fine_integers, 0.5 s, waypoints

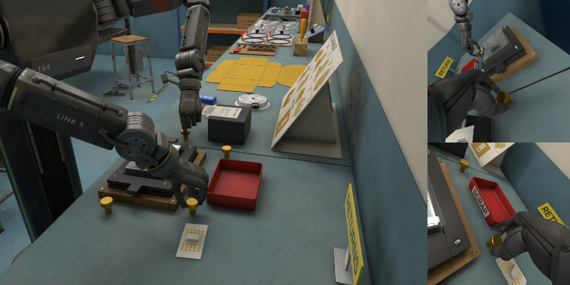R 614 -131 31, 0 0 -100, 71 71 0, 11, tips 12 22 104, 13 55 105, 6 37 53, -9 36 47, -18 35 43. L 426 134 38, -1 0 -100, -50 86 0, 11, tips 14 -22 104, 13 -55 105, 6 -38 52, -9 -36 47, -19 -36 42. Base. Camera 929 -600 473, -43 77 -47, 87 49 -1
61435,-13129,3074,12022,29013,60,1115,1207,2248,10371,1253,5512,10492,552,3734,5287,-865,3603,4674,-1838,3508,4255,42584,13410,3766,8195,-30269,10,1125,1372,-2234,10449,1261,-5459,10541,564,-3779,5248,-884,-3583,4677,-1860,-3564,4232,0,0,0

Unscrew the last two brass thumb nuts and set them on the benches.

61414,-13145,3076,12014,29011,45,0,1344,3482,10008,1464,4140,10066,553,3740,5287,-892,3540,4735,-1810,3505,4256,42648,13455,3043,8205,-30289,16,0,1420,-3689,10045,1539,-3931,10070,563,-3783,5245,-805,-3512,4738,-1827,-3565,4223,3,25,-8
